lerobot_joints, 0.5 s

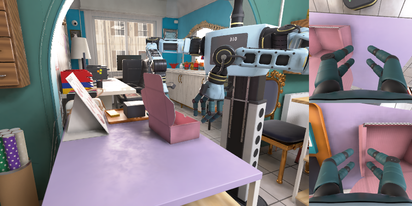R joints 100 52 -121 119 85 -60 -14, 402 -166 886, 3 12 -99, 18 98 12, 30, tips 18 -23 131, 19 23 131, -19 23 131, -19 -23 131. L joints 62 52 -70 114 80 -80 -44, 436 135 931, 3 -27 -96, 20 95 -26, 31, tips 19 23 131, 19 -23 131, -19 -23 132, -19 23 131. Torso joints 721. Base. Camera 949 536 1130, -57 -79 -23, -81 58 -1
{"right_j1.pos": 99.8, "right_j2.pos": 52.0, "right_j3.pos": -120.7, "right_j4.pos": 119.2, "right_j5.pos": 85.2, "right_j6.pos": -60.2, "right_j7.pos": -13.6, "right_grip.pos": 27, "right_thumb_x.pos": 18.4, "right_thumb_y.pos": -22.8, "right_thumb_z.pos": 131.0, "right_index_x.pos": 18.6, "right_index_y.pos": 23.1, "right_index_z.pos": 130.9, "right_middle_x.pos": -18.6, "right_middle_y.pos": 22.8, "right_middle_z.pos": 130.8, "right_ring_x.pos": -18.6, "right_ring_y.pos": -22.9, "right_ring_z.pos": 130.8, "left_j1.pos": 61.9, "left_j2.pos": 52.2, "left_j3.pos": -69.6, "left_j4.pos": 113.8, "left_j5.pos": 80.1, "left_j6.pos": -80.2, "left_j7.pos": -43.6, "left_grip.pos": 27, "left_thumb_x.pos": 18.5, "left_thumb_y.pos": 23.4, "left_thumb_z.pos": 131.0, "left_index_x.pos": 18.6, "left_index_y.pos": -23.3, "left_index_z.pos": 130.8, "left_middle_x.pos": -18.6, "left_middle_y.pos": -23.1, "left_middle_z.pos": 131.5, "left_ring_x.pos": -18.6, "left_ring_y.pos": 23.0, "left_ring_z.pos": 131.1, "t1.pos": 721.0, "forward.pos": 0.0, "left.pos": 0.0, "turn_left.pos": 0.0}

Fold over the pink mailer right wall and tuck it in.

{"right_j1.pos": 99.3, "right_j2.pos": 58.3, "right_j3.pos": -123.0, "right_j4.pos": 120.0, "right_j5.pos": 85.3, "right_j6.pos": -54.5, "right_j7.pos": -19.6, "right_grip.pos": 26, "right_thumb_x.pos": 18.4, "right_thumb_y.pos": -22.7, "right_thumb_z.pos": 131.1, "right_index_x.pos": 18.6, "right_index_y.pos": 23.0, "right_index_z.pos": 131.0, "right_middle_x.pos": -18.6, "right_middle_y.pos": 22.7, "right_middle_z.pos": 130.9, "right_ring_x.pos": -18.6, "right_ring_y.pos": -23.3, "right_ring_z.pos": 131.0, "left_j1.pos": 61.9, "left_j2.pos": 52.0, "left_j3.pos": -69.7, "left_j4.pos": 113.6, "left_j5.pos": 80.0, "left_j6.pos": -80.2, "left_j7.pos": -43.7, "left_grip.pos": 27, "left_thumb_x.pos": 18.5, "left_thumb_y.pos": 23.6, "left_thumb_z.pos": 130.9, "left_index_x.pos": 18.6, "left_index_y.pos": -23.4, "left_index_z.pos": 130.7, "left_middle_x.pos": -18.6, "left_middle_y.pos": -23.1, "left_middle_z.pos": 131.6, "left_ring_x.pos": -18.6, "left_ring_y.pos": 22.9, "left_ring_z.pos": 131.2, "t1.pos": 721.7, "forward.pos": 0.0, "left.pos": 0.2, "turn_left.pos": 0.0}
